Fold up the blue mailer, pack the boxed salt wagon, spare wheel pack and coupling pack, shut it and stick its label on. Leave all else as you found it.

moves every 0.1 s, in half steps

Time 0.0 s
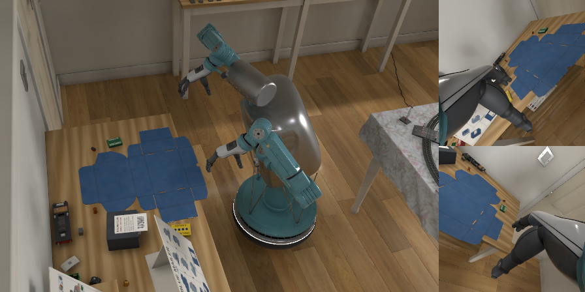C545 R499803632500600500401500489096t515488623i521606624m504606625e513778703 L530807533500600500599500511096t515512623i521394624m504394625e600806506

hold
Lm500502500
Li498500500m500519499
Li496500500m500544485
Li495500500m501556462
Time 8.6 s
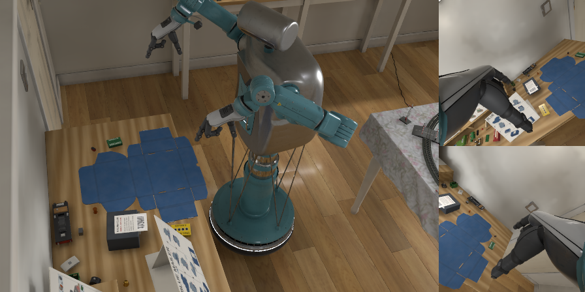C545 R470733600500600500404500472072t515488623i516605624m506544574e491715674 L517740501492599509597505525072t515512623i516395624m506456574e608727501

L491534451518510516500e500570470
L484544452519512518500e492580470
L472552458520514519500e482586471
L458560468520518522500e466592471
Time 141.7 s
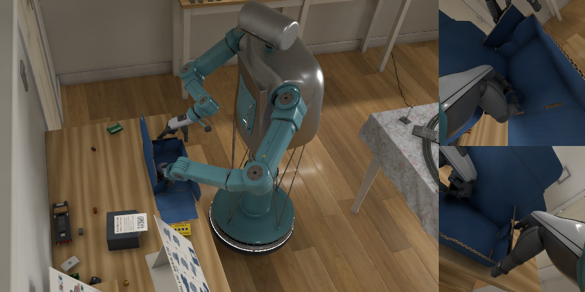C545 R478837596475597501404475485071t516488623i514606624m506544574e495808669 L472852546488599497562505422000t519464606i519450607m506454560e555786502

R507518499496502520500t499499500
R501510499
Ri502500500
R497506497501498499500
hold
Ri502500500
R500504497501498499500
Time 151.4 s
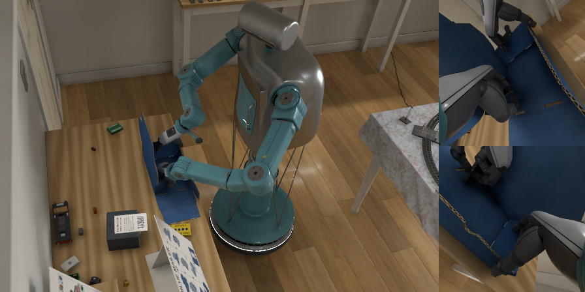C545 R473845590494596529405504468065t516489623i516596626m506544574e493801657 L473851547488599497562505422000t519464606i519450607m507455561e555786501

Ri500499500
Ri499500500
hold
Rt500504500i499501499
Rt500503500
Rt500502500i499502499
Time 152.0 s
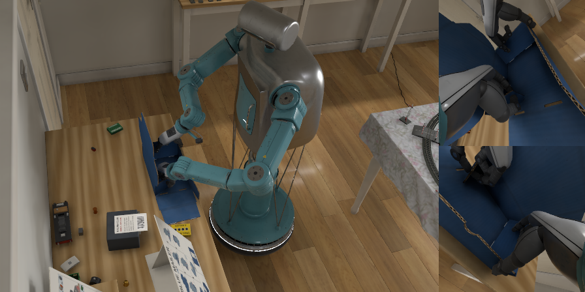C545 R473845590494596529405504468063t516492623i516596626m506544574e493801657 L473851547488599497562505422000t519464606i519450607m507455561e555786501

Rt500502501
Rt500505502i499498501
R495504507500496500500t500506502i500494501 L500520497
R495504510500488500500t500505501i500496500 L500524497
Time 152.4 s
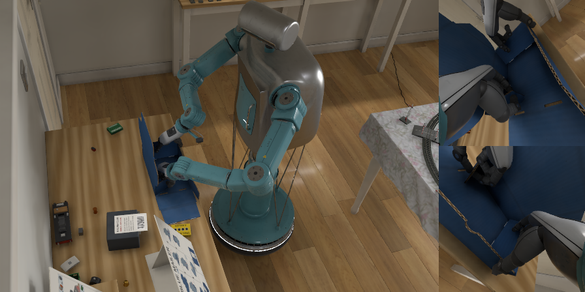C545 R473845590494596528406503467063t516492624i515596626m506544574e493801657 L473851547488599497562505422000t519464606i519450607m507455561e555786501

R496504514500482497500t500503501i500497500 L500526497
R498504515500480494500i499498499
R499504517500476494500i499496499
R502504517499474496500i499495500
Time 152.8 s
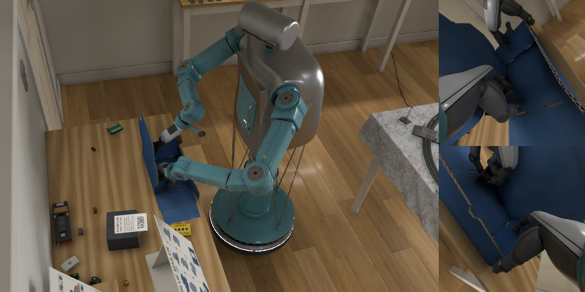C545 R474845593491596526414505450060t516494625i516595625m506544574e491801664 L473851547488599497562505422000t519464606i519450607m507455560e555787502

R503502519496472493500t499500500i499493501
R503502519496470490500i499492501
R501502518496468490500i500493501e486490550
R502502517498468489500i500495500e486486547
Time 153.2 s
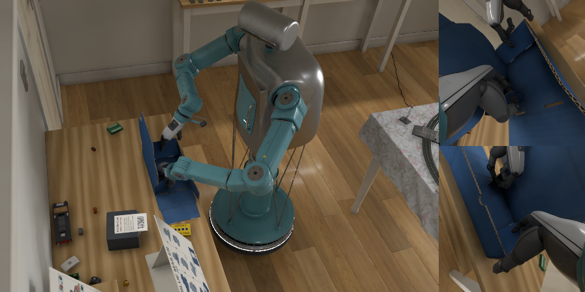C545 R475844596491598520428507431058t515494625i515591625m506544574e488801674 L473851547488599497562505422000t519464606i519450607m507455560e555787502

R499502514499468487500i500495500e488486540
R497502511501468486500
R492502510504466486500i500495500
R490502507505466485500i500494500
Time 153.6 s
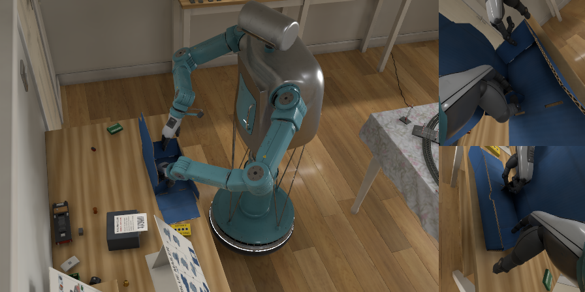C545 R475844598495598519448514416057t515494625i515589625m506544574e486797682 L473851547488599497562505422000t519464606i519450607m507455560e555787502

R486502502506466486500
R482504501505466487500i500494500
R483504499506468486500i500494500
R482504498508468488500i500494500
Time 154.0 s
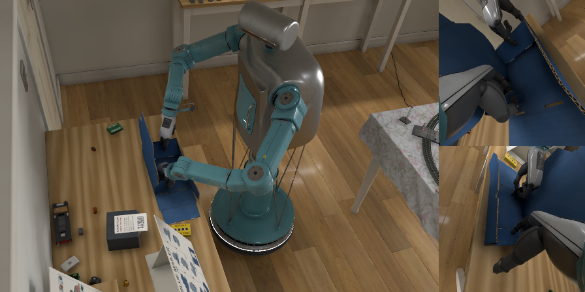C545 R473844598499598521469520407055t515494625i515585625m506544574e484794682 L473851547488599497563505422000t519464606i519450607m507455560e555787502

R483504494508468488500t500507501i500492500
R485506495509468489500m500500498
R486506494509468492500m500500497
R488508492510470493500i500497500
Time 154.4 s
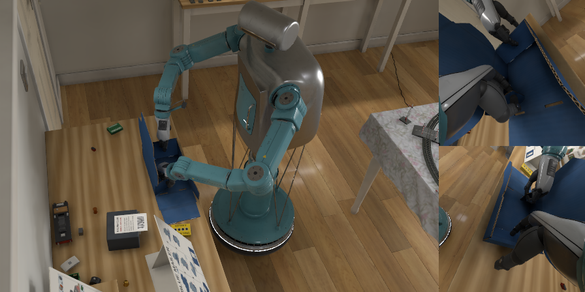C545 R470844596500596527497527404045t515501626i515579625m506544572e483791677 L473851547488599497563505422000t519464606i519450607m507455560e555787502

R492508491507478496500t500504500i500495500m500500498 L502522496
R495508491507488499500t500504500 L502520496
R496510493506496500500t500504500i500496500 L502516496
R498512491506500500500t500503500i500496500 L502512496
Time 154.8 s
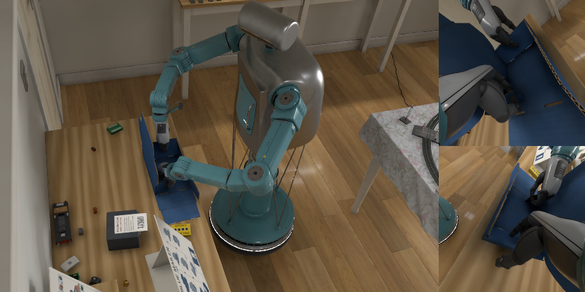C545 R469845595499595531505531405040t515505626i515575625m506544571e483790672 L473851547488599497562505422000t519464606i519450607m507455561e555787502

R496516493t500503500i500496500 L500506497
R496520493t500503499 L499500499
R499518496t500503499i500496499 L499498499
R500510500t500503499
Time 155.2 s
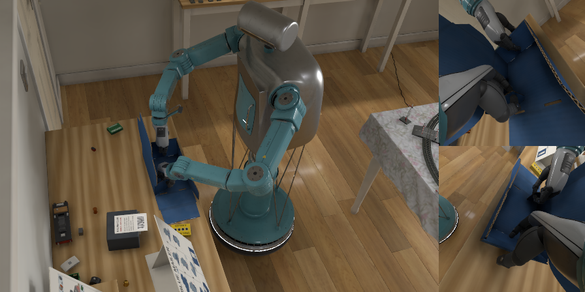C545 R469849594499595533505533406034t515509625i516571625m506544571e483791669 L473851546489599497562504422000t519464606i519450607m506455561e555786501

Rt500504499i500494499
R498504504t500505500i500494500
Rt500505500i500493500 L500502500
R498504504t500505500i501493500
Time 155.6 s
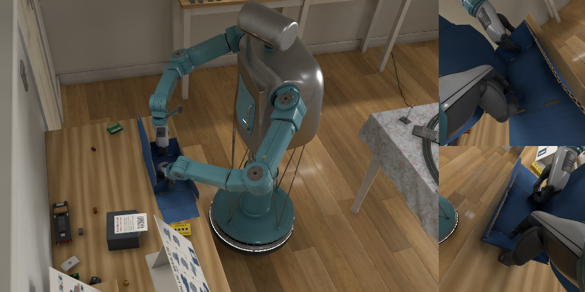C545 R469849594499595533505533406027t515514625i515568625m506544570e484791670 L473851546490599497562504422000t519464607i519450607m506455562e555786501

R498502504t500505499i501492499
R498502504t500505500i501492499
R498504504t500505500i500492499
Rt500504500i500492499
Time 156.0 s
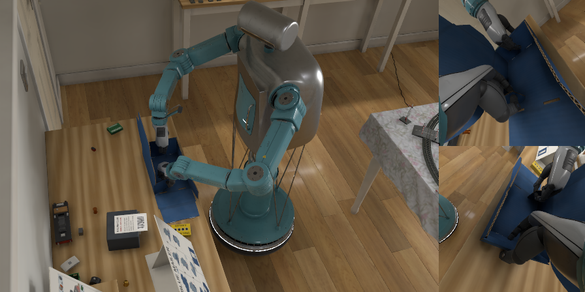C545 R468849595499595532505532406019t516520624i516564625m506544570e484791670 L473851547490599497562504422000t519464607i519450607m506455562e555786501

Rt500504499i501492498
R498504504i501492498
hold
R498504507
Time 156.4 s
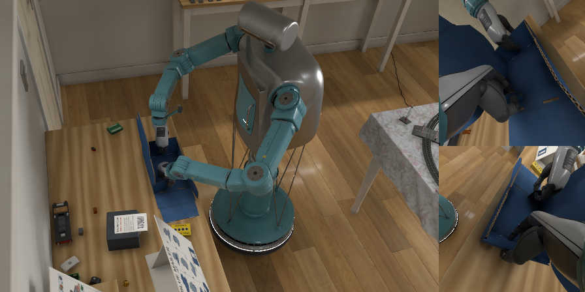C545 R468850595499595532505532405017t516522623i516563625m506544570e484791671 L473850547489599497562504422000t519464607i519450607m506454562e555786501

hold
R497506506
R498506504
hold
Rt500502500
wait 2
R498504504
hold
R499502501m500500499
R499500501
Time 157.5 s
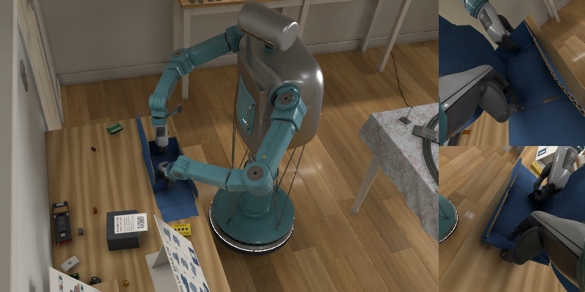C545 R468850595499595532505532405017t516521624i516562625m506544570e484791671 L473850547489599497562504422000t518464607i519450607m506454562e555786501

R497500500
R497498500i501492498m500500499
R499498499t500503500m500500498
R500498500t500504500i501491498m500500497
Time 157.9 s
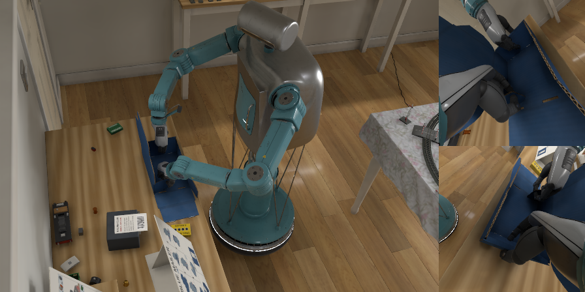C545 R468849595499595532505532405017t515521624i516562625m506544569e484791671 L473850547489599497562504422000t518464607i519450607m506454562e555786501

R501496501497500500500t500507499i501489497m500500497
R503492503493500498500t501504500i501493499m500500497e495496518
R503488506486500499500t501502500m500501498
R500484506480500499500t501500500i501495499
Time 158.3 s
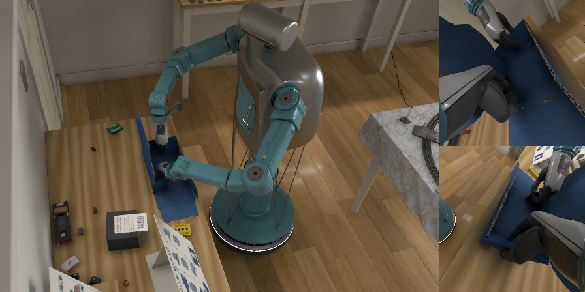C545 R468848595499596526505526404014t515523624i516561625m506544565e483791674 L473850547489599497562504422000t518464607i519450607m506455562e555786501

R498486507476500497500i501496499m500500501
R498492507476500497500t500498500i500499499m500500502
R500498506484500501500m500499503
Rt500498501i500499500m500500504
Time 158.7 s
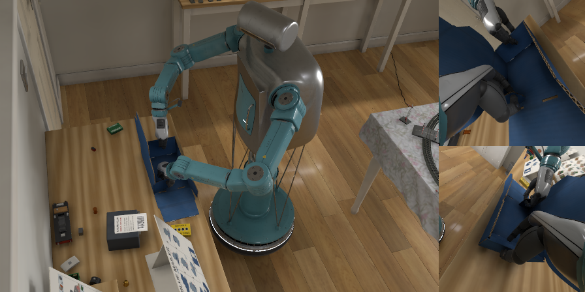C545 R468846596499599511505511401016t515521624i516561625m506544567e484794683 L473850547489599497562504422000t518464607i519450607m506454562e555786501

Rt500505500i499507500
Ri499508500m500500502
Ri499509500m500500502
R499500499t500504500i499506500m500500502
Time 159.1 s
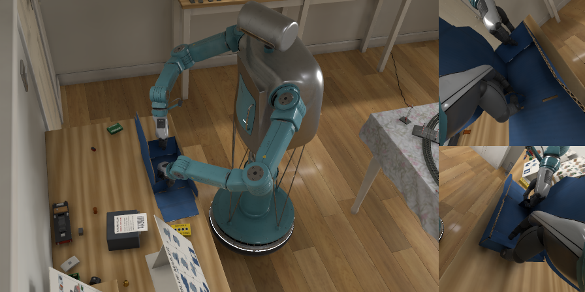C545 R468846596499599511505511401017t515524624i515568625m506544570e484794683 L473850547489599497562504422000t518464607i519450607m506454562e555786501

R499500499t500504500m500500502
Rm500500502 L500500500500500500500
R500502500t500504500i500499500m500500502
Rt500504500m500500502
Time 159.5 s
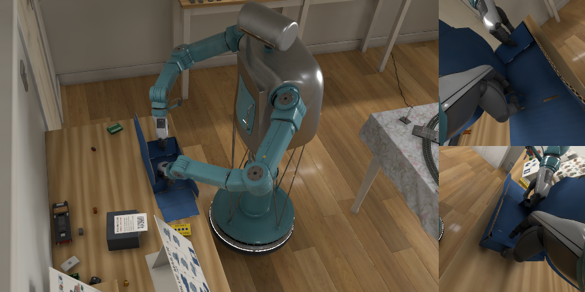C545 R468846596499599511505511401017t515525625i515571625m507544572e484794683 L473850547489599496562504421000t518464607i519450607m506455562e555786501

Ri500497500 L500502500
Rt500504499
Ri500496500
R501502499t501504499i501495500
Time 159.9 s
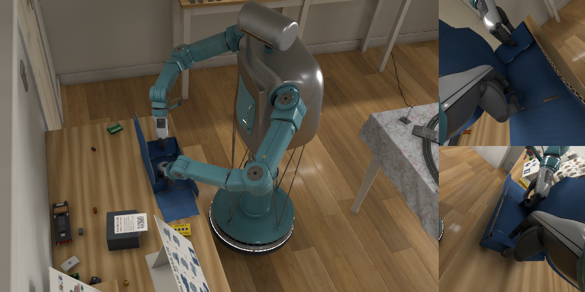C545 R468846596499599511505511401016t515526625i515571625m507544574e484794683 L473850547489599497562504422000t518464607i519450607m506455562e555786501

R504502499
R503506500i501495500
R501508501
R501508501t501504499i500496499
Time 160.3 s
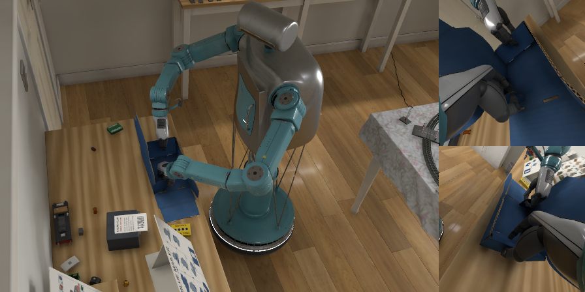C545 R468846596499599511505511401015t515526625i515568626m507544574e484794683 L473850547489599497562504422000t518464607i519450607m506455562e555786501

R500506500t501504499i500496499
hold
hold
Rm499496500
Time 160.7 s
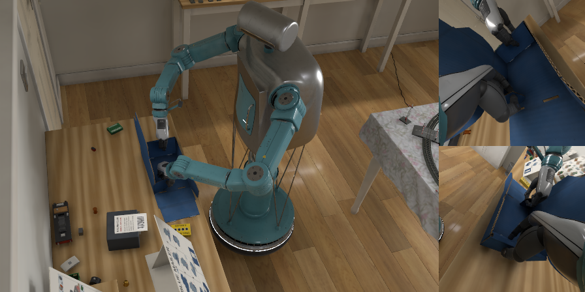C545 R469847596499599511505511401013t515526624i515566625m507544574e484794683 L473850547489599497562504422000t518464607i519450607m506455562e555786501

Ri500498500m499496501
Rm499496501
Rm500497503
R500502500m500498503
Rm500498504
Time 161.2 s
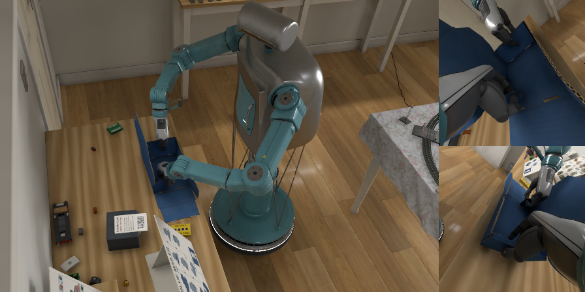C545 R469847596499599511505511401011t515526624i515566626m506539576e484794683 L473850547489599497562504422000t518464607i519450607m506455562e555786501

Rm500498504
hold
R500504500499500499500
Rm500499505
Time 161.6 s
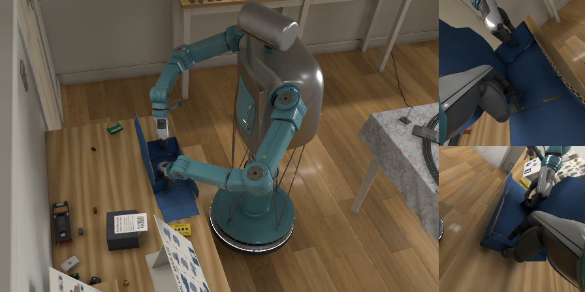C545 R469847596499599511506511401011t514525624i515566626m506536578e484794683 L473850547489599497562504422000t518464607i519450607m506455562e555786501

R499504501500500500500m499499505
Rm499500506
Rm499501506
Rm499502507
R500510503m500502508
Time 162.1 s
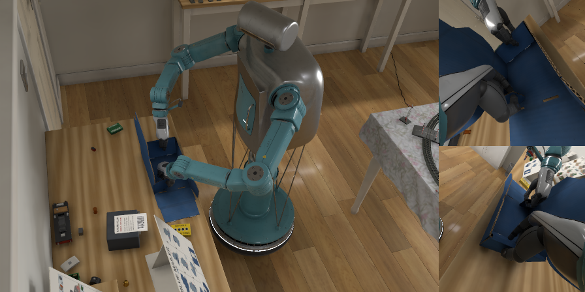C545 R469846596499599510506510401010t514525624i515566626m505535581e484794683 L473850547489599496562504422000t518464607i519450607m506455562e555786501

R500514503
R500518503
R498520504
R498520504
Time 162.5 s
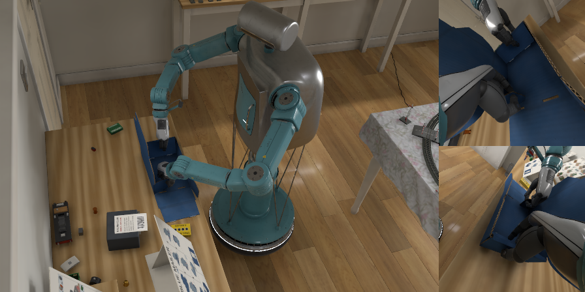C545 R469847596499599510506510401011t514524624i515565626m506536585e484795683 L473850547489599496562504422000t518464607i519450607m506455562e555786501

R498522504
R498524504m500498503
Rm500497503
R498522507m500497502
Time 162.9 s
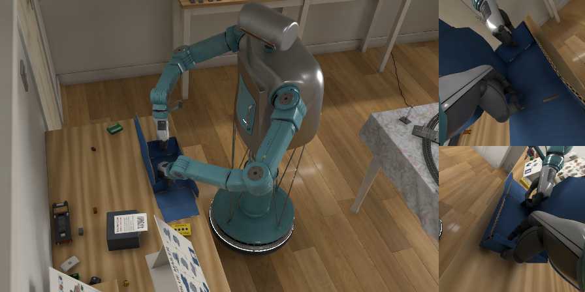C545 R469848595498599510506510401012t514522625i515565625m506535582e485795683 L473850547489599497562504422000t518464607i519450607m506455562e555786501

Rm500498503
Rm500499505
Rm500501506
Rm500502507
R498520510
R498522510
R498524510
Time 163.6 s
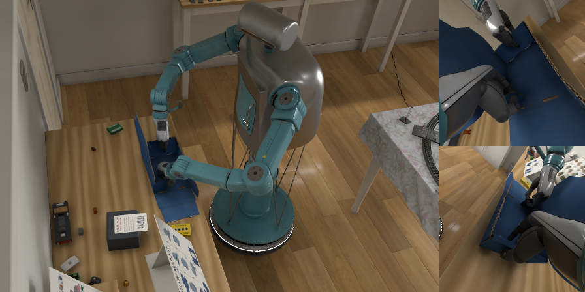C545 R469848595498599511506511401013t514522625i515564625m506534582e485795682 L473850547489599497562504421000t518464607i519450607m506455562e555786501

R498526510
hold
hold
Lt503484489i503512491
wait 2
R498526510
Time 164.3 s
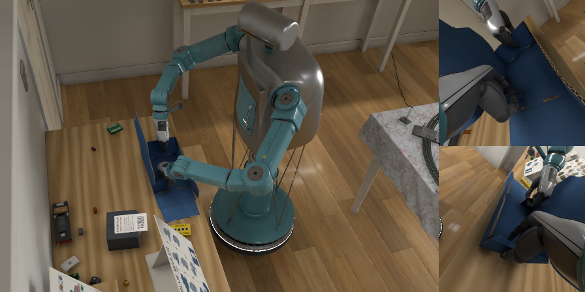C545 R469848595498599511506511401013t514522625i515564625m506535581e485795682 L473850547489599497562504421000t519464606i519450607m506455562e555786501

R498528510
R499530511
R498530513
hold
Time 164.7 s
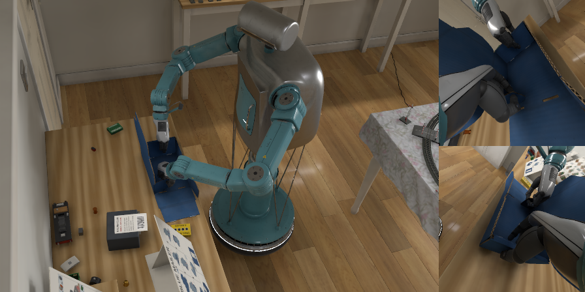C545 R469849595498599511506511401014t513521625i515564625m506535580e485795682 L473850547489599497562504421000t519464606i519450607m506455562e555786501

hold
Rt500501500i504498500m500501500
Rt501500500
Rt500501500m500500501
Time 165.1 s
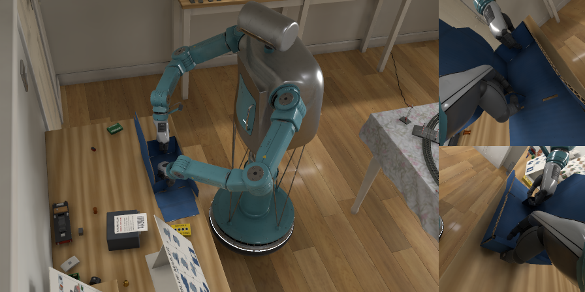C545 R469851595498599511506511401016t513519625i519563625m506537577e485796682 L473850547489599497562504421000t518464606i519450607m506455562e555786501

Rt501502500i503499500m500498504
Rm500499504
Rm500499505
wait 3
Ri500486495
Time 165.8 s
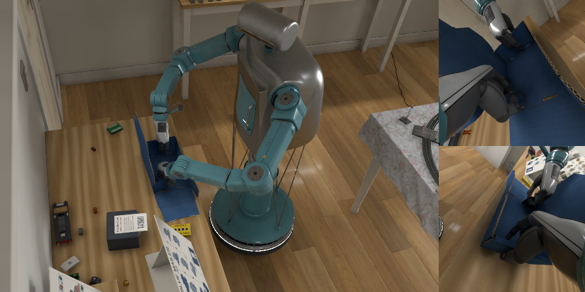C545 R469851595498599511506511401016t513519625i521563626m506536577e485796682 L473850547489599496562504421000t518464606i519450607m506455562e555786501

hold
Ri499486495m499500506
Ri498487494
Ri498487493m499501507
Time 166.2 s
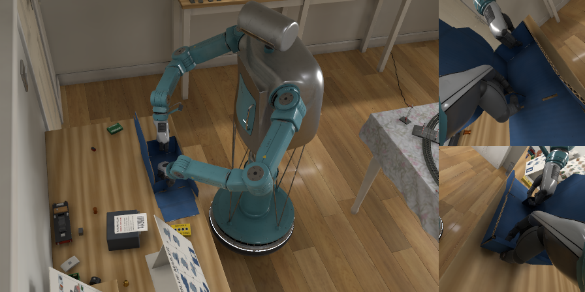C545 R469851595499599510506511401011t513518625i520552622m506536576e485796682 L473850547489599496562504421000t518464606i519450607m506455562e555786501

Ri499487493m500502508
Rm500503509
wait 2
R497514508i499489494m500499505
Ri499487493m501500505
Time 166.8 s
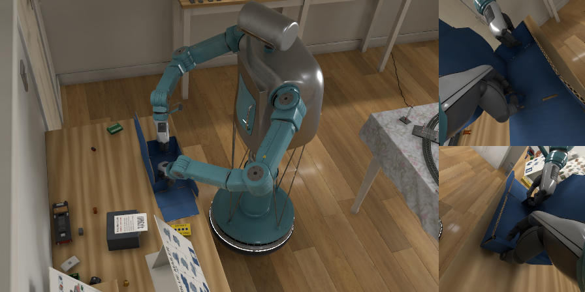C545 R469851595499600510506510401010t513518625i521551622m506536577e485796683 L473850547489599496562504421000t518464606i519450607m506455562e555786501

Rm501500506
Rm501502507
Ri497489494m500503509
Rm499503509
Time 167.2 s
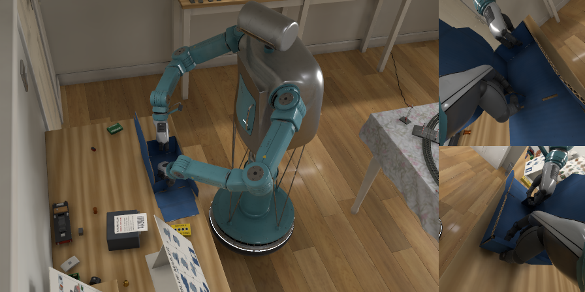C545 R469851595499599510506510401010t513518625i523550621m507536576e485796682 L473850547489599496562504421000t518464606i519450607m506455562e555786501

Rm498503509
hold
hold
hold
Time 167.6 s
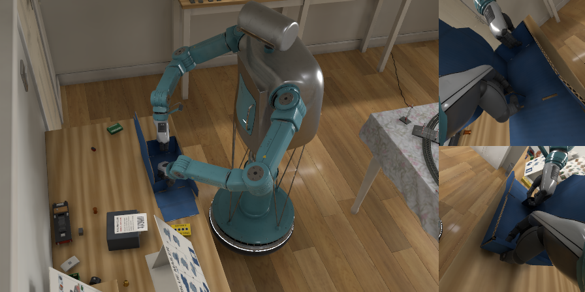C545 R469851595499600510506510401011t512517625i520551621m506536578e485796683 L473850547489599496562504421000t518464606i519450607m506455562e555786501

R495506510504500499500t501502500i500494497m500500501
R494500511510498499500t501500500i501500500m501500500
R491496511517498501500t500499500i500501500m500500499
R490492507523500501500t500498500i500501500m500500499
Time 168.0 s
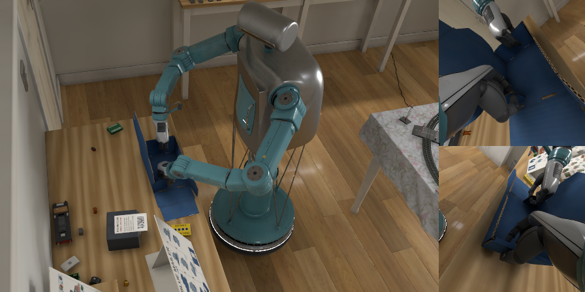C545 R468850596499599514507514401012t512518625i521553622m506536578e484795681 L473850547489599496562504421000t518464606i519450607m506455562e555786501

R493496501525500501500
R494500500525500501500t500499500i500499499
R496500498517500501500i500498499
hold
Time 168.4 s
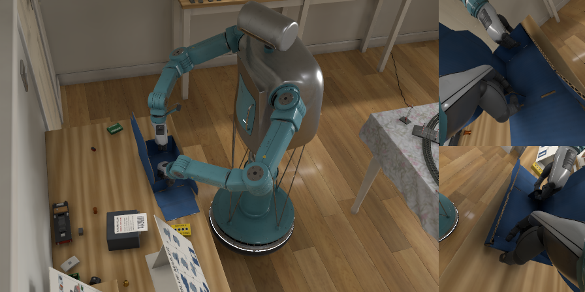C545 R467849597498595532507532405016t512515625i520556623m506536578e483791673 L473850547489599496562504421000t518464606i519450607m506455562e555786501

Ri500496498
Rt500502500i500495498
Rt503512499i497503501m500507497
R500502503t503514498i495505502m500507496
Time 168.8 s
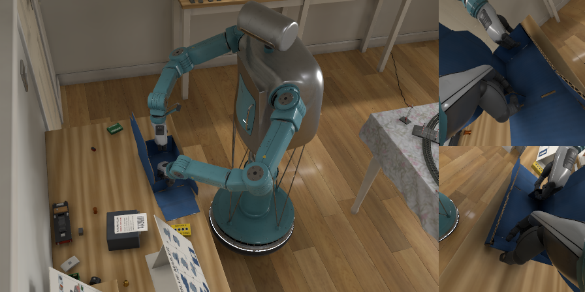C545 R467849597498595532507532405016t512516625i520557623m506537577e483791673 L473850547489599496562504421000t518464606i519450607m506455562e555786501

Ri496504501m500505496
Ri498498499
R500504500t501507499i500494498m500500497
R499504501t501507499i500492498
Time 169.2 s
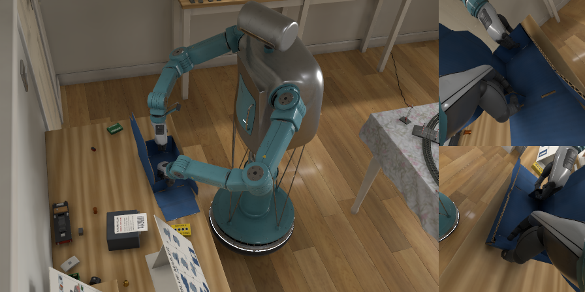C545 R467849597498595532507532405014t513523624i516562624m506542573e483791673 L473850547489599496562504421000t518464606i519450607m506455562e555786501

Rt501508499i501491498m500500497
R497504503t501509499i501490497
Ri501489496m500501498
R498506504t501510498i502487495m500501498
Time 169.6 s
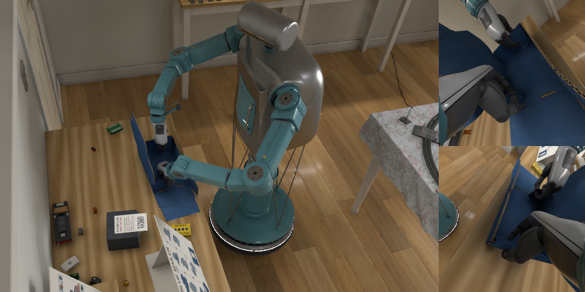C545 R467849597498595531507531405014t512524624i516562624m506543569e483791673 L473850547489599496562504421000t518464606i519450607m506455562e555786501

R497506506
Rt501511498i502485495m500501498
R497508506t500511498i502483494
Rt500512497i502482493m500500498
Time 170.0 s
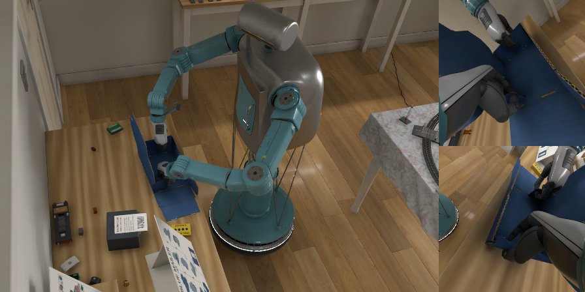C545 R467849598498595531507531405013t512525624i517561624m506544567e483791674 L473850547489599496562504421000t518464606i519450607m506455562e555786501

R497508508t500513497i502481492
hold
Rt501514497i504480491m500500499
Rt501514497i504479491m500501499
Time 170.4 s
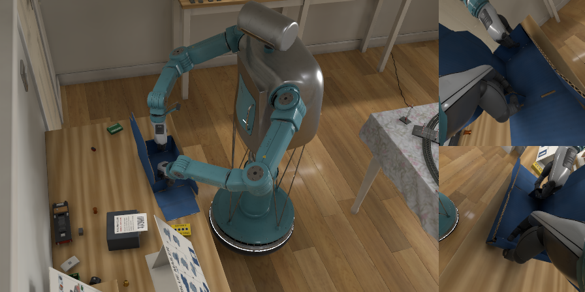C545 R466850598498595531507531405010t511527623i517559623m506544566e483791674 L473850547489599496562504421000t518464606i519450607m506455562e555786501

R498506504
Rt501515496i502480491m500500499
Rt501518495i503478490m500500499
Rt501519495m500500498
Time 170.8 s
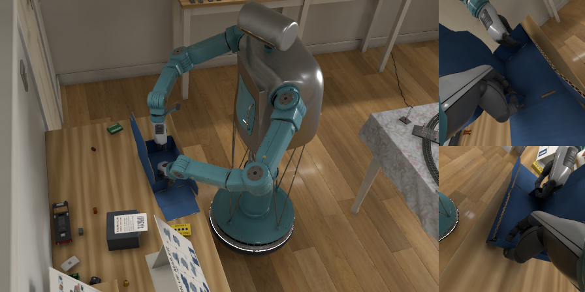C545 R466850598498595531507531405006t511528623i521554622m506544565e483791674 L473850547489599496562504421000t518464606i519450607m506455562e555786501

R500504503503500500500t501519495
Rt503519495i502484492
Rt505520494i504482491
hold
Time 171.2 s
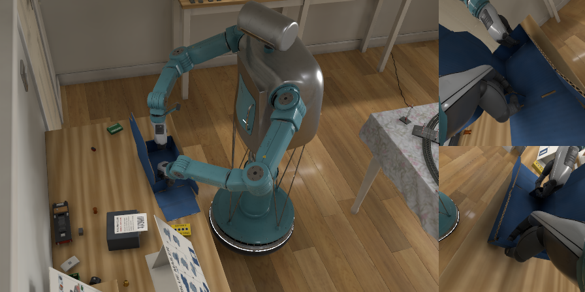C545 R467850599498595532507532405000t509532623i518549621m506545563e483791674 L473850547489599496562504421000t519464606i519450607m506455562e555786501

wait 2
R499506501
R499508501
R499512501
R499514501
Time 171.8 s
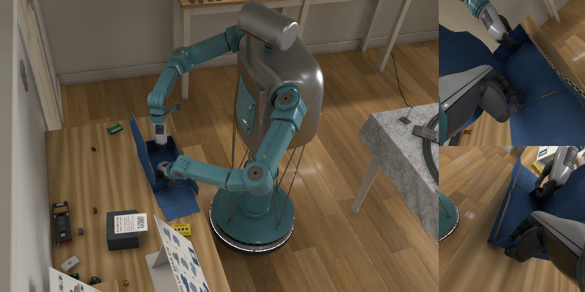C545 R467850598498595531507531405000t508531623i518549621m506545563e483791674 L473850547489599496562504421000t519464606i519450607m506455562e555786501

R499516501t506522493m500501499
R497520503
R498522504
R498524504t509527491i502488494
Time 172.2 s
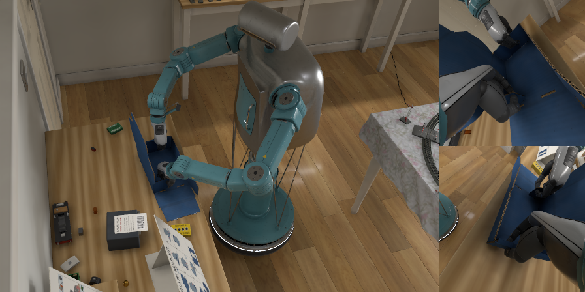C545 R467850598498595531507531405001t508530623i518547620m506545562e483792674 L473850547489599496562504421000t519464606i519450607m506455562e555786501

R498524504
R498526504
hold
hold
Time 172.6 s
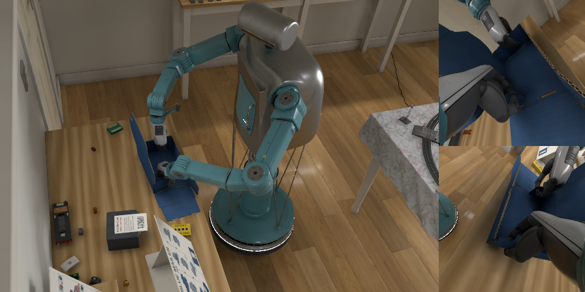C545 R466851598498595531506531405001t510530623i520547620m506546562e483792674 L473850547489599496562504421000t519464606i519450607m506455562e555786501

hold
R501510501
R499500501
R496500504 L496502504
R490500507 L490502509
